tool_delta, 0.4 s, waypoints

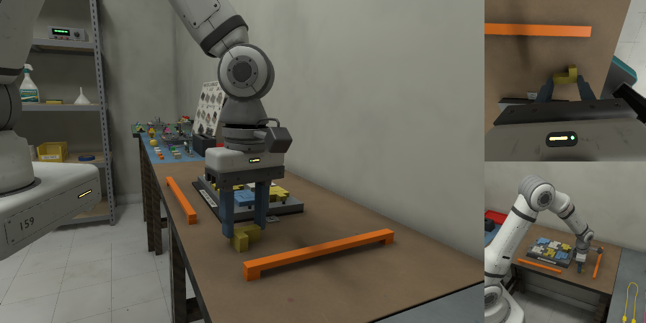R 7 192 404, 0 100 -1, -87 0 -50, 46. Camera 221, 0 22 98, 100 -2 0

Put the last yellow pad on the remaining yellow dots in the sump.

R493492467501500487496
